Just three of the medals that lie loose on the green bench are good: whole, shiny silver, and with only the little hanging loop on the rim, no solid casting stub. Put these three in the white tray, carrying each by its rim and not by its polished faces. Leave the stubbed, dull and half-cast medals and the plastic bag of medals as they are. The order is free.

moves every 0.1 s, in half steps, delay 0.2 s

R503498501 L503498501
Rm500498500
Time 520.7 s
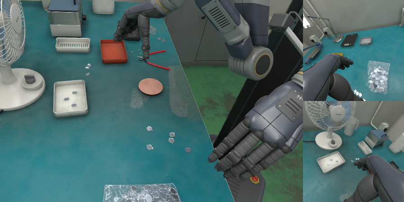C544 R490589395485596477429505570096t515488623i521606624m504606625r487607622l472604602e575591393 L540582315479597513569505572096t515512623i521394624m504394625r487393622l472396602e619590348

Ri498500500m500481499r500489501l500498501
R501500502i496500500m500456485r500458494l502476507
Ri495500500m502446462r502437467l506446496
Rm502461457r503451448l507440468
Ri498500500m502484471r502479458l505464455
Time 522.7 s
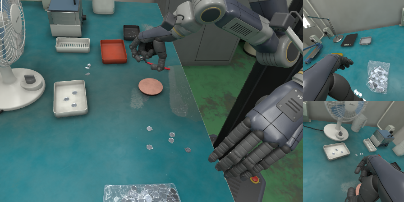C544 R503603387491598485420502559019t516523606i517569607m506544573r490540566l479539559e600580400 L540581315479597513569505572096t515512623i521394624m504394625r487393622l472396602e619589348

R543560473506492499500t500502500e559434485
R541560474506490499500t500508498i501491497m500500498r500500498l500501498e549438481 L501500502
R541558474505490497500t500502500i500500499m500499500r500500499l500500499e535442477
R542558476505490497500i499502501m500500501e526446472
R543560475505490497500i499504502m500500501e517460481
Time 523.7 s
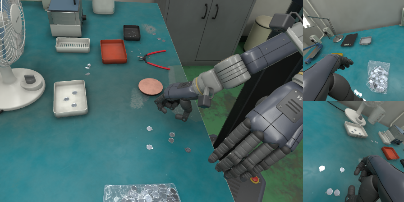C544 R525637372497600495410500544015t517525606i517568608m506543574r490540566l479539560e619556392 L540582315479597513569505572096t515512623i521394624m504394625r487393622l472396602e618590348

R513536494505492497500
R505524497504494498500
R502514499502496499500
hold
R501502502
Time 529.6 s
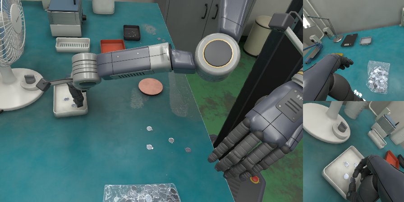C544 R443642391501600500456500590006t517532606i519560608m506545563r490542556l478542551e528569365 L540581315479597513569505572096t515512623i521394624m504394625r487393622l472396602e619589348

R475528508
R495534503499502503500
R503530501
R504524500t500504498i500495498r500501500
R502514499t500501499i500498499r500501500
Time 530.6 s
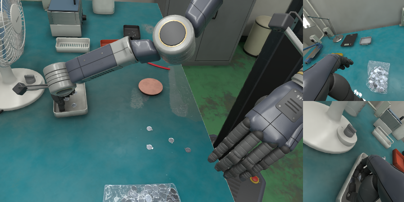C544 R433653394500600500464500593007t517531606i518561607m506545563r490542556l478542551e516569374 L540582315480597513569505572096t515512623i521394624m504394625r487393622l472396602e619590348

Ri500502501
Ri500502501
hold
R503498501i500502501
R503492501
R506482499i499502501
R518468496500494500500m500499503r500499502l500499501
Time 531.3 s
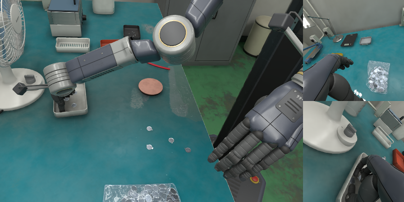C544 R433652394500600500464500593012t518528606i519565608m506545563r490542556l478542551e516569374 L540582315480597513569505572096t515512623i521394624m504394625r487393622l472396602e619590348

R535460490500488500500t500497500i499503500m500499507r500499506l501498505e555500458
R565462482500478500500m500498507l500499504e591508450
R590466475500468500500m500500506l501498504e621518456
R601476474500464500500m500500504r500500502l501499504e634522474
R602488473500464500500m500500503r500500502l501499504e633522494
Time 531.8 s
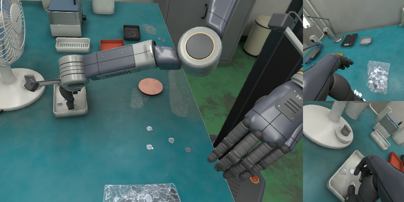C544 R446644389500600499449501586015t518526606i517568608m506543571r490541562l478540555e537571363 L540582315480597513569505572096t515512623i521394624m504394625r487393622l472396602e619590348

R604496472502462499500r500500502l500500502e631520511
R604498472502462499500m500500501r500500502l500500501e628514523
R606498472500462500500r500500502l500500501e623506535
R605498470500462500500e617498542
R604498468500462500500
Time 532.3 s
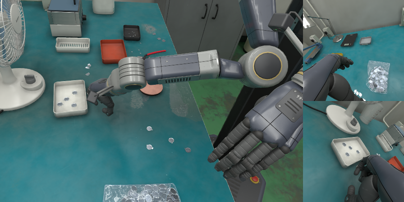C544 R474642381499600500422500562016t518525606i517568608m506543574r490541565l479539559e574576367 L540581315480597513569505572096t515512623i521394624m504394625r487393622l472396602e618589348

R604500468499462498500
R605500470501462497500
R605502470501462497500
R605506470500462500500
R603512471500464500500
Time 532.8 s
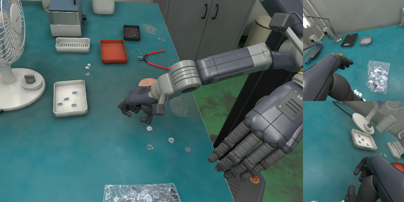C544 R503642373500600500405500530016t518525606i517568608m506543574r490541566l478539560e603570382 L540582315480597513569505572096t515512623i521394624m504394625r487393622l472396602e618590348

R595520472501466497500
R582524477499470498500e540458523
R555520485500480500500e523464502
R529514491500490500500e509484500
R512508497
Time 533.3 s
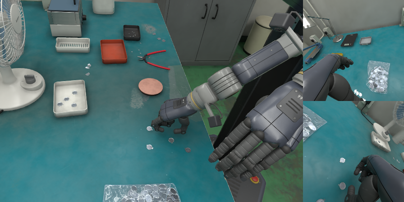C544 R526647366499600500400499502016t518525606i517568608m506543574r490541566l478539560e617559392 L540581315479597513569505572096t515512623i521394624m504394625r487393622l472396602e619589348

hold
R501500502
hold
R500500500
R497506499
R495514498
R496520497
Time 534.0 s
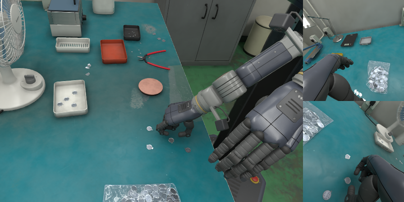C544 R527648365500600500400500500016t518525606i517568608m506543574r490541566l478539560e617559392 L540581315479597513569505572096t515512623i521394624m504394625r487393622l472396602e619589348

R496520497
R498516501
R501510502t500504500i500495500
R503508501t500505500
R501506502i501495500
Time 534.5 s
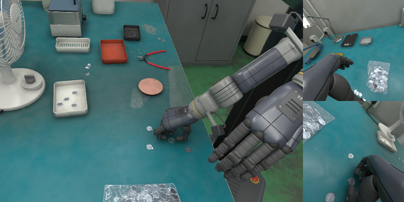C544 R526653365500600500400500500016t518525606i517568608m506543574r490541566l478539560e615562391 L540582315479597513569505572096t515512623i521394624m504394625r487393622l472396602e619589348

Ri501495500
Ri501495500
Rt500502500i500496500
Rt500503500i500496501
Rt500499500i500500501
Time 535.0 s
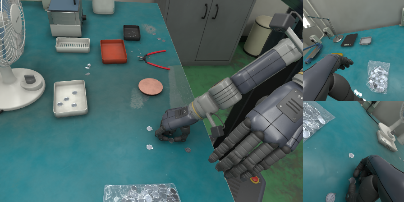C544 R526653365499600500400499501006t518531606i519560607m506543574r490541566l478539560e614562391 L540582315479597513569505572096t515512623i521394624m504394625r487393622l472396602e619589348

Rt500502499i500498499m500500499r500500499l500500499
Rt501505498i501496498m500500497r500500497l501500497
Rt501506498i501495498
R501502502m500500497r500500497l501501497
R501496502m500500497r500500497l501501497
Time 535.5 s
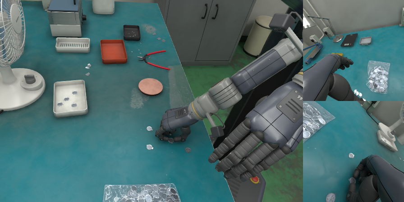C544 R526653365499600500400499501005t518532606i519560607m506544572r490541564l479539558e615562391 L540582315479597513569505572096t515512623i521394624m504394625r487393622l472396602e619589348

R499484503500498500500m500500497
R487468506500494500500i501494497m500500497r500500497l500500498
R473456513502488499500t499502498i500496498m500500497l500500498e501512520
R449456524500478500500t499500498i500497498m500500497r500501498e485538534
R427462533500470500500t499500499m500501498l500501499e464566546
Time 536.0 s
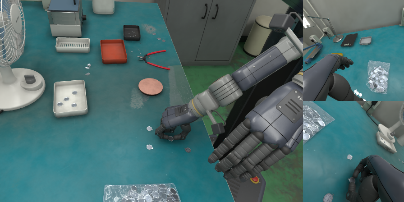C544 R524649366500600500400500497005t518532607i519560608m506544567r490541559l479540554e615563394 L540582315479597513569505572096t515512623i521394624m504394625r487393622l472396602e619589348

R415474536500466500500m500501500r500501500l500501500e444582549
R413488535499464498500m500500501e429582541
R412494533499464498500e419572521
R414496532498462501500t500502499m500500501r500500501l500500501e414560501
R414498534498462501500e406554498
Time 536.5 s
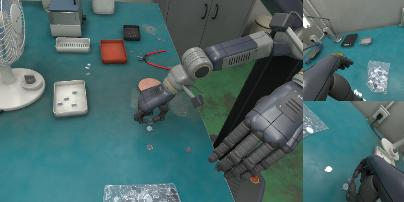C544 R503642374500600500405500468006t518531606i518560607m506544566r490542558l479541553e599582404 L540581315479597513569505572096t515512623i521394624m504394625r487393622l472396602e618589348

R413498535498464501500t500503498i501496498m500500499r499501499l500500499e398550509
R413498535498464501500t500503498i501495498m500500498l500501498e390544524
R413498537498464501500t500504498r500501498e387536547
R413498537499464503500i501494497m500501498r500501498
R413498535501464502500l500500499e379510609
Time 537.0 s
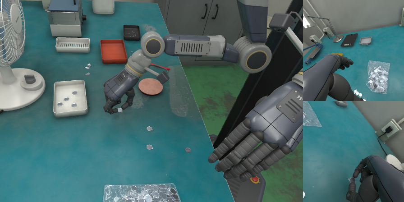C544 R478641384500600500422500438005t518532606i518560608m506544565r490543558l478541552e570595410 L540582315479597513569505572096t515512623i521394624m504394625r487393622l472396602e619589348

R415498536500464500500t500506497i501492497e373490625
R418502541500466500500e374468622
R415500536498466501500e376450597
R418500532498466501500
R433506521499472503500
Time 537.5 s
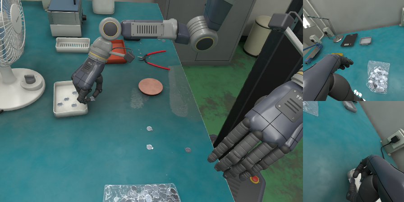C544 R455642394501600501447501415006t518532607i518560608m506545563r490543556l478542551e536590440 L540582315479597513569505572096t515512623i521394624m504394625r487393622l472396602e619590348

R453516513499482503500e432460515
R477528509499490503500e461476506
R494534505
R501530502t499505497i501493496m500500499
R503522501t499503498i501495497
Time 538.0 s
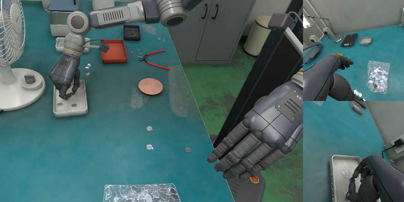C544 R441647400500600500465500406006t518532607i518560609m506545563r490543556l478542551e520581444 L540582315480597513569505572096t515512623i521394624m504394625r487393622l472396602e619590348

R503514501t500501499i500498499m500500501
R502506499t501499500i500501500m500500501
Rt501497500i500502500
Rt500496501i499504500
Rt499497500i499505500
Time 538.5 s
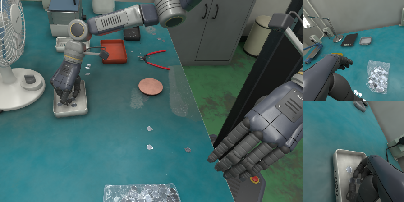C544 R441652400500600500465500406006t518531607i518560608m506545563r490543556l478542551e519581443 L540582315480597513569505572096t515512623i521394624m504394625r487393622l472396602e619590348

Rt500499500
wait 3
Ri500501501
R504498500
hold
R504498498
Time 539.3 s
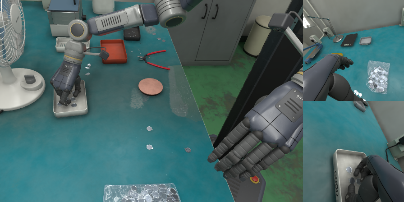C544 R441652400500600500465500406012t518528607i518565608m506545563r490543556l478542551e519582443 L540582315480597513569505572096t515512623i521394624m504394625r487393622l472396602e619589348

hold
hold
hold
R503490501
R504482500
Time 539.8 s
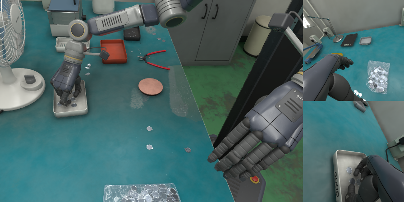C544 R441652399500600500465500406012t518528607i518565609m506545563r490543556l478542551e519582443 L540582315480597513569505572096t515512623i521394624m504394625r487393622l472396602e619589348

R516470497i500500499m500499504r500498503l501498502
R533462491t499497499i499503499m500499507r500499503l501497503
R561462480499498498500m500499507r500498506l500500504
R583466474499496498500m500500506r500500504l500500504
R594478469500496500500i500501500m500500504r500500504
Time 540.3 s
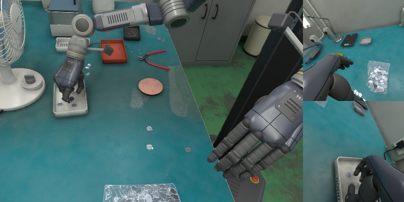C544 R448644397500600500465500406015t517526606i517568608m506544570r490541560l478539554e527584446 L540582315480597513569505572096t515512623i521394624m504394625r487393622l472396602e619590348

R599490466500496500500r500500502
R601496465500494500500r500500502l501500502
R595498468
R571498477499496498500r500500502l500500502e572524428
R549500486r500499501e551516420
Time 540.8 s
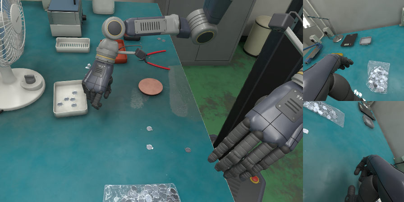C544 R474641388499600500469500405016t517525606i517569608m506544574r490541565l479539558e553594436 L540582315480597513569505572096t515512623i521394624m504394625r487393622l472396602e619589348

R535502490502498499500r500499501e541510392
R529498491l501500501e532500345
R534498488500498500500e524484345
R543502484e525476386
R563506479502496499500e541468410
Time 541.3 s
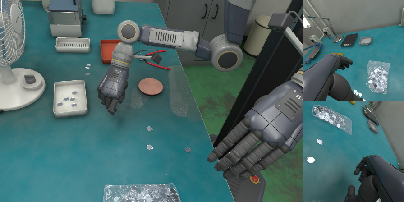C544 R483641384499600499470499405016t517525606i517569608m506544574r490540566l479539560e563595401 L540582315480597513569505572096t515512623i521394624m504394625r487393622l472396602e619589348

R585512475502494499500
R593520471
R585526473501496497500
R559522481
R531516492
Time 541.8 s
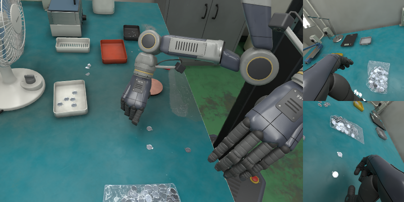C544 R504645377499600499473499404016t517525606i517569608m506544574r490540566l479539560e578584380 L540581315479597513569505572096t515512623i521394624m504394625r487393622l472396602e619589348

R513510498
hold
hold
hold
hold
hold
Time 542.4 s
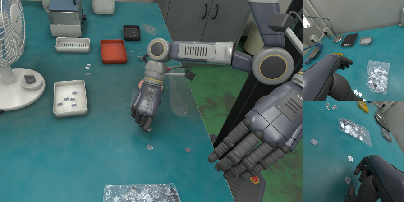C544 R508648375500600500474500403016t517525606i517569608m506544574r490540566l479539560e581582378 L540582315479597513569505572096t515512623i521394624m504394625r487393622l472396602e619589348

R498498501
hold
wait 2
R504508498
R505516496
R504520494
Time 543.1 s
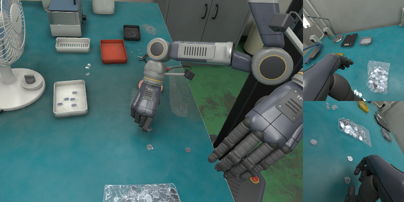C544 R507648375500600500474500403016t517525606i517569608m506544574r490540566l479539560e581582378 L540582315479597513569505572096t515512623i521394624m504394625r487393622l472396602e619589348

R505520496
R504516498
R502510499t500504500i500495500
R501506502t501505500i501495500
R502506504i501495500
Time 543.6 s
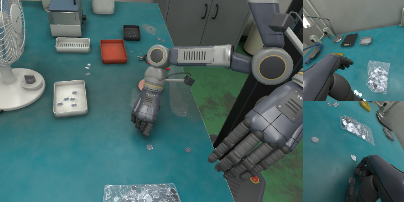C544 R508653374500600500474500403016t517525606i517568608m506544574r490540566l479539560e581582378 L540582315479597513569505572096t515512623i521394624m504394625r487393622l472396602e619589348

R502504504t500502500i500495500
Rt500501500
Rt500502501i500496501
Rt500503500i500496501
Rt500504500i501496501
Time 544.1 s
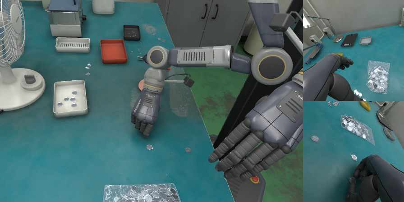C544 R508653374500600500474500404007t518531606i518561607m507544574r490540566l479539560e581582379 L540582315479597513569505572096t515512623i521394624m504394625r487393622l472396602e619589348

Rt500500499i500499499
Rt500503498i500497498m500500499r500500498l500500498
Rt501505497i501495497m500500497r500500497
R501502502t501506498r500500497l501500497
R501494502m500500497r500500497
